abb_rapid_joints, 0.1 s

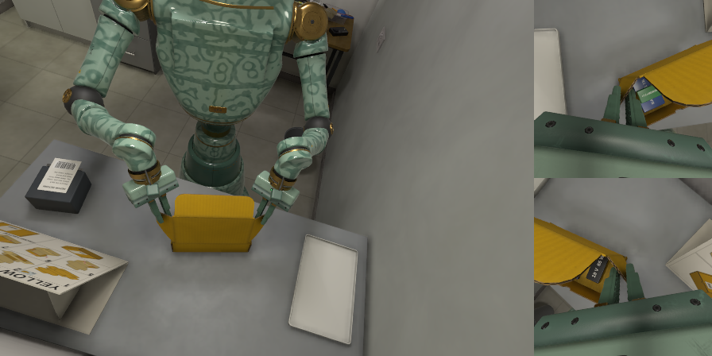R joints 49 25 -43 97 78 -106 41, 547 -122 180, 37 25 -89, 60 -80 2, 12. L joints 41 18 -30 99 74 -117 40, 541 134 178, 38 -24 -89, -57 -82 -2, 10. Torso joints 435. Base. Camera 896 -11 901, -55 19 -82, 5 98 19
T_ROB_R: MoveAbsJ [49.2,24.9,-42.9,96.7,78.2,-105.9,41.4], vmax, fine, tool0;
T_ROB_R: g_MoveTo 12.2;
T_ROB_L: MoveAbsJ [41.1,17.9,-29.6,98.9,74.1,-116.9,40.4], vmax, fine, tool0;
T_ROB_L: g_MoveTo 9.9;
Set_torso [435.2];
Set_base [0.0,0.0,0.0];

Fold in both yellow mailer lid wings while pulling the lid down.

T_ROB_R: MoveAbsJ [49.4,24.8,-42.9,96.5,78.5,-105.9,41.3], vmax, fine, tool0;
T_ROB_R: g_MoveTo 11.9;
T_ROB_L: MoveAbsJ [41.2,17.9,-29.6,98.8,74.2,-116.9,40.3], vmax, fine, tool0;
T_ROB_L: g_MoveTo 9.7;
